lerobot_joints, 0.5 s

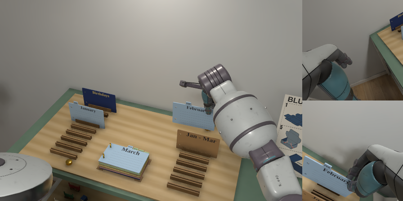R joints 151 69 -95 102 75 -75 43, 790 -428 224, 7 -1 -100, 99 -14 8, 0, tips 21 48 153, 34 66 154, 8 67 153. L joints 87 73 -9 113 76 -101 25, 632 493 243, 0 0 -100, -100 0 0, 119, tips 21 13 152, 30 -130 154, 6 -130 154. Torso joints 277. Base. Camera -190 -407 985, 78 16 -61, 21 -98 1
{"right_j1.pos": 151.2, "right_j2.pos": 68.5, "right_j3.pos": -95.0, "right_j4.pos": 102.3, "right_j5.pos": 74.8, "right_j6.pos": -75.1, "right_j7.pos": 43.2, "right_grip.pos": 0, "right_thumb_x.pos": 21.3, "right_thumb_y.pos": 48.1, "right_thumb_z.pos": 152.6, "right_index_x.pos": 33.5, "right_index_y.pos": 66.4, "right_index_z.pos": 154.3, "right_middle_x.pos": 8.4, "right_middle_y.pos": 67.2, "right_middle_z.pos": 153.3, "left_j1.pos": 86.8, "left_j2.pos": 73.0, "left_j3.pos": -9.1, "left_j4.pos": 113.0, "left_j5.pos": 76.5, "left_j6.pos": -100.9, "left_j7.pos": 25.1, "left_grip.pos": 100, "left_thumb_x.pos": 21.4, "left_thumb_y.pos": 13.5, "left_thumb_z.pos": 151.9, "left_index_x.pos": 29.9, "left_index_y.pos": -129.6, "left_index_z.pos": 153.6, "left_middle_x.pos": 5.8, "left_middle_y.pos": -130.1, "left_middle_z.pos": 154.5, "t1.pos": 277.0, "forward.pos": 0.0, "left.pos": 0.0, "turn_left.pos": 0.0}

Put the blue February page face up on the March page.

{"right_j1.pos": 149.8, "right_j2.pos": 57.6, "right_j3.pos": -90.5, "right_j4.pos": 94.6, "right_j5.pos": 86.9, "right_j6.pos": -95.2, "right_j7.pos": 44.7, "right_grip.pos": 0, "right_thumb_x.pos": 23.3, "right_thumb_y.pos": 60.7, "right_thumb_z.pos": 148.4, "right_index_x.pos": 32.0, "right_index_y.pos": 59.4, "right_index_z.pos": 151.6, "right_middle_x.pos": 8.0, "right_middle_y.pos": 63.0, "right_middle_z.pos": 151.4, "left_j1.pos": 86.6, "left_j2.pos": 73.0, "left_j3.pos": -9.0, "left_j4.pos": 113.1, "left_j5.pos": 76.5, "left_j6.pos": -100.7, "left_j7.pos": 25.1, "left_grip.pos": 100, "left_thumb_x.pos": 21.4, "left_thumb_y.pos": 13.5, "left_thumb_z.pos": 151.9, "left_index_x.pos": 29.9, "left_index_y.pos": -129.6, "left_index_z.pos": 153.6, "left_middle_x.pos": 5.8, "left_middle_y.pos": -130.1, "left_middle_z.pos": 154.5, "t1.pos": 277.6, "forward.pos": 0.0, "left.pos": 0.0, "turn_left.pos": 0.0}
